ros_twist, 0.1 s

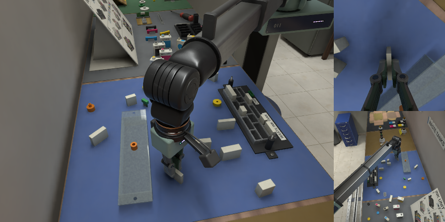R 792 -677 37, 0 0 -100, 58 -81 0, 8. Base. Camera 1093 -734 480, -74 11 -66, 17 98 -2

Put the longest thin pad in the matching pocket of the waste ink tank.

twist: {linear: {x: 0.001, y: 0.000, z: 0.049}, angular: {x: 0.00, y: 0.00, z: 0.00}}
gripper: {position: 0.005}
cmd_vel: {linear: {x: 0.000, y: 0.000}, angular: {z: 0.00}}
